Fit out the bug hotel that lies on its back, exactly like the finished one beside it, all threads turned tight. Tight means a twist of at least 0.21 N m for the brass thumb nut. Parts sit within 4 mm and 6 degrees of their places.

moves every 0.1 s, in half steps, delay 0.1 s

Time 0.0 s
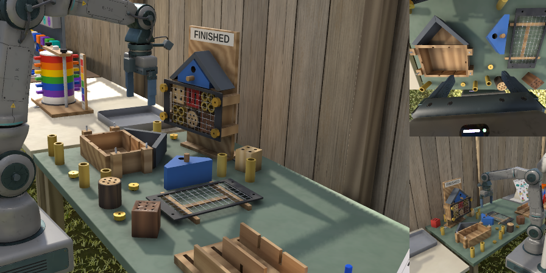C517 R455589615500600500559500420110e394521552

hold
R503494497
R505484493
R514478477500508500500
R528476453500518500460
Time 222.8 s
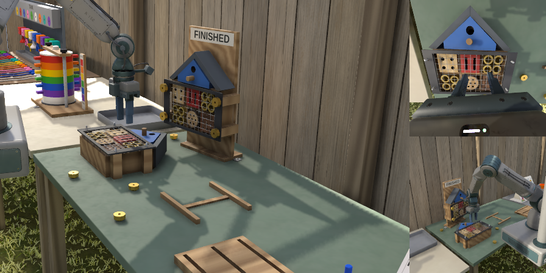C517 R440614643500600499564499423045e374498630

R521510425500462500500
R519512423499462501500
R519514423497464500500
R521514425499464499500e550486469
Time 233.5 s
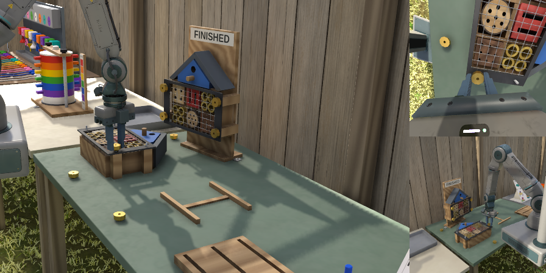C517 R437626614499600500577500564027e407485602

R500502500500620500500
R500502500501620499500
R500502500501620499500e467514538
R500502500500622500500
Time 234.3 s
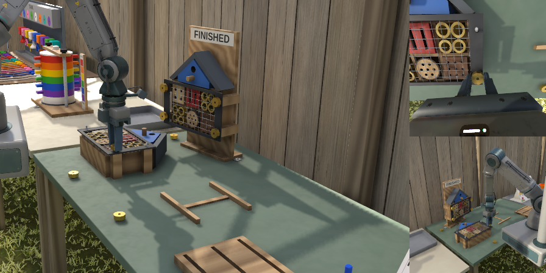C517 R437626614500600500548500412027e394491618

R501500501501620499500e467524535
R501500501501618499500
R501500501501618499500
R501500501501620499500e470526527
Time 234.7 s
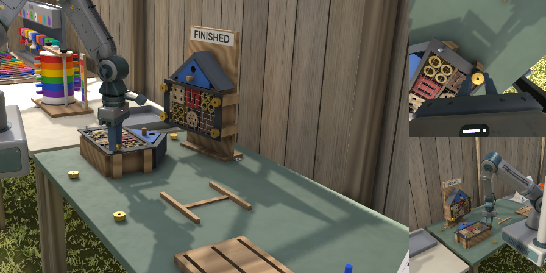C517 R437626614500600500463500407027e387496625

R501500501501620499500
R501500501501620499500
R501500501501620499500e476524521
R501500501500620497500
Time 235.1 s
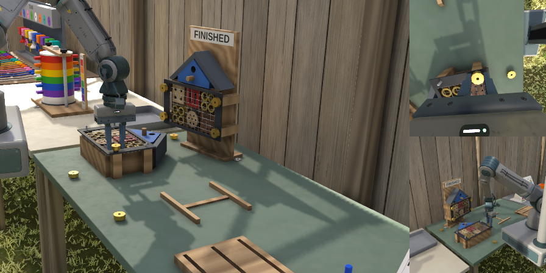C517 R437626614499600499404499471027e382501630

R501500501500618497500
R501500501500618497500e481522517
R501500501500620497500
R501500501500620497500e482524516
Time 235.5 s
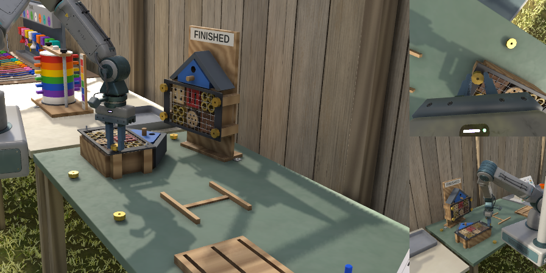C517 R437626614499600499416499555027e378506634

R501500501500618497500
R501500501500616497500e484518512
R501500501500608497500
R501500501501590499500e490516509
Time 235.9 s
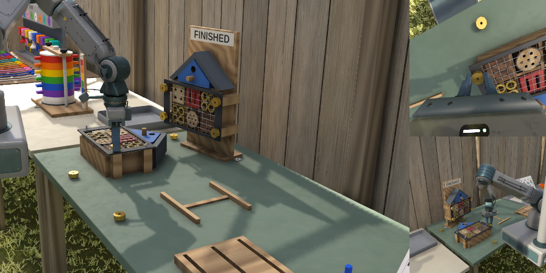C517 R437626614499600500488500599027e375510637

R501500501501554499500
hold
hold
hold
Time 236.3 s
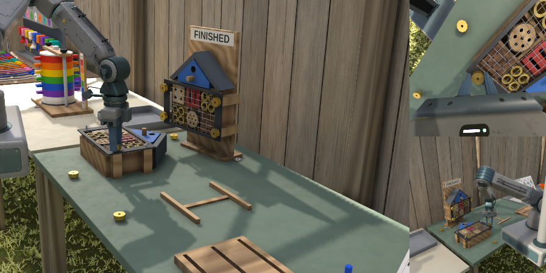C517 R437626614499600500521500598027e373513638

R501500501500500500512
hold
hold
hold
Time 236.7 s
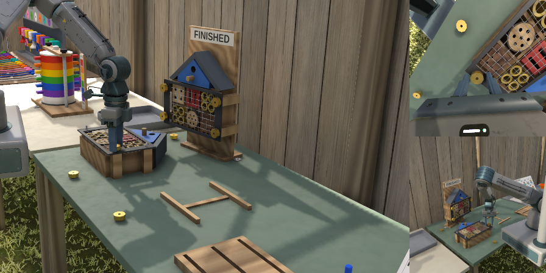C517 R437626614499600500521501598039e373513638

R499500499501480499500
R499500499500446500500
R499500499500414500500e503488494
R501500499499396499500
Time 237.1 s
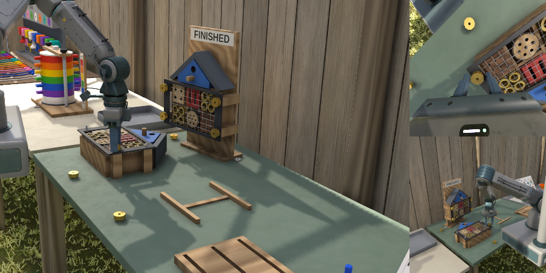C517 R437626614499600500495500600039e374511637

R500500500499386499500
R500500500499384501500e513480488
R501500499499384501500
R500500500499382501500e515482487
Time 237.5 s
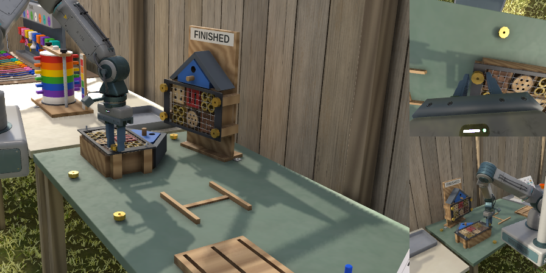C517 R437626614500600499422500563039e376508635

R500498500500382500500
R500500500500384500500e515478484
R501500499500384500500
R500500500499382501500e519478483
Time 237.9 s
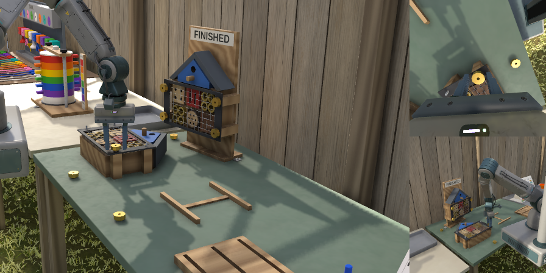C517 R437626614500600500402500482039e380503632

R500500500499382501500
R500500500500384500500e521478478
R501500499500384500500
R499500499499382499500
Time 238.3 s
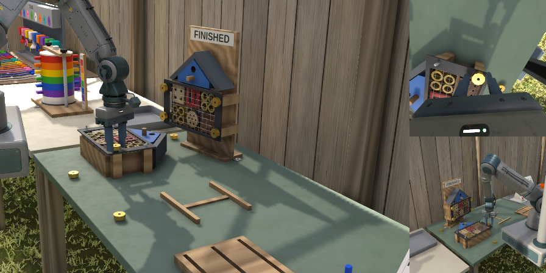C517 R437626614501600500450500413039e384498627

R500500500500382500500e527476473
R500500500499384501500
R500500500497384500500
R500500500500384500500
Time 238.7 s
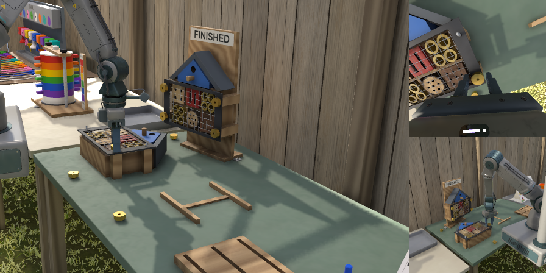C517 R437626614501600500534500406039e390494621

R500500497499384501500e533480468
R501500499499384501500
R499500501500382500500e528484469
R500500500500384500500
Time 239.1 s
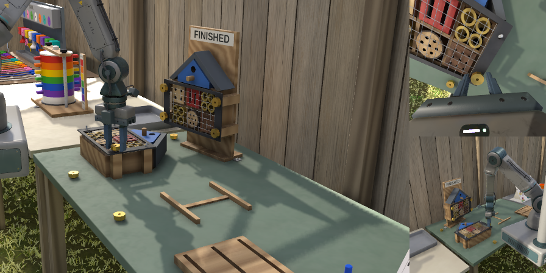C517 R437626614500600501594500465039e398489614

R499500499500384500500
R500500500500384500500
R499500499499384501500
R500498500500384500500e521494476
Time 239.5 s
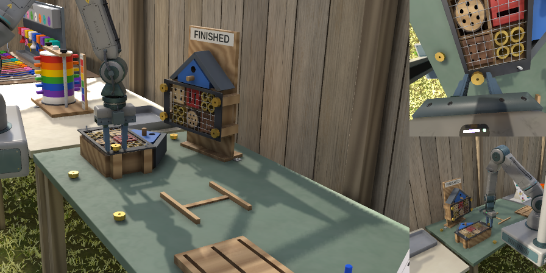C517 R437626614499600501587500549039e404486606

R500500500500390500500
R499500499499402499500
R501500499500430500500
R500500500500468500500
